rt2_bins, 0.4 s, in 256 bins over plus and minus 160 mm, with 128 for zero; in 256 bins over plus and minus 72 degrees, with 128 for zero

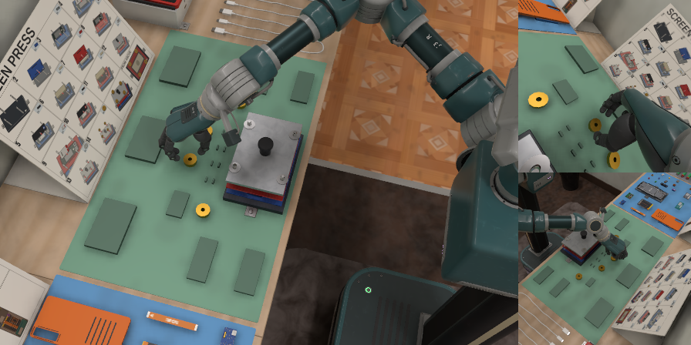R 634 -67 45, 0 -1 -100, 92 39 0, 38, tips 15 21 124, 23 73 125, 6 74 126, -10 40 66, -21 39 59. Base. Camera 351 498 1051, 11 -48 -87, -97 -26 2

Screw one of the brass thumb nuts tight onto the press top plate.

0 128 128 111 128 128 128 149 128 128 128 128 128 128 128 128 128 128 128 128 128 128 128 128 128 128
